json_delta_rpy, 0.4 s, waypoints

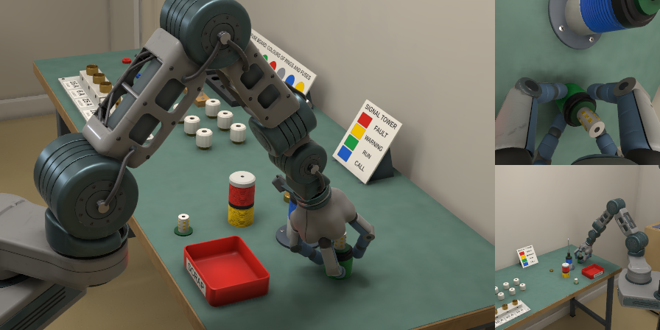R 491 -386 41, 43 -17 -89, 31 -89 33, 47, tips 0 -33 158, 32 0 157, 0 32 157, -34 0 158. Base. Camera -675 -787 852, 79 40 -47, 47 -88 5

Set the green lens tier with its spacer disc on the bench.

{"arm": {"position": {"x": 0.2, "y": 0.3, "z": -1.5}, "thumb": {"thumb_x": 0.0, "thumb_y": -0.9, "thumb_z": -0.2}, "index": {"index_x": 1.3, "index_y": 0.0, "index_z": 0.1}, "middle": {"middle_x": 0.0, "middle_y": 1.2, "middle_z": 0.0}, "ring": {"ring_x": -0.9, "ring_y": 0.0, "ring_z": -0.1}}, "base": {"forward": -0.1, "left": 0.0, "turn_left": 0.0}}
